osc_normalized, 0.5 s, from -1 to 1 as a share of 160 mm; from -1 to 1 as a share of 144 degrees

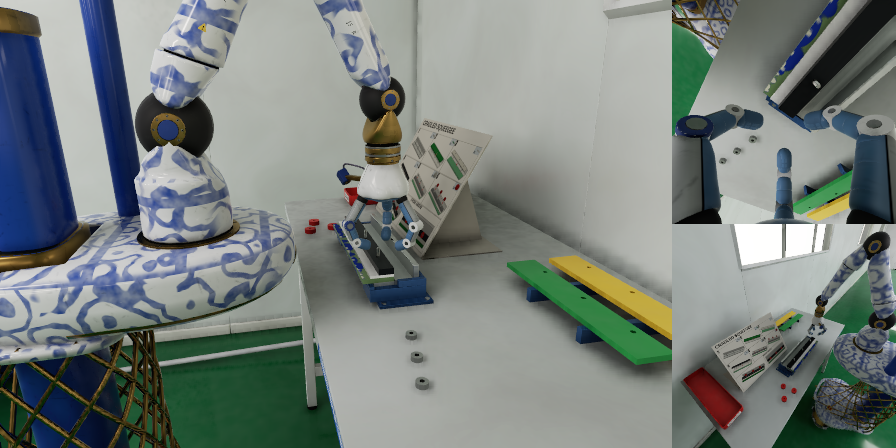R 385 7 109, 0 -1 -100, 99 14 0, 49, tips 0 -33 134, 28 16 134, -28 17 134. Base. Camera 176 -765 406, 15 94 -30, 98 -17 -4

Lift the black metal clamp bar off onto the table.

[0.053, 0.716, -0.008, 0.001, -0.002, -0.042, 0.30, 0.000, 0.000, 0.000, 0.000, 0.000, 0.000, 0.000, 0.000, 0.000, 0.000, 0.000, 0.000]
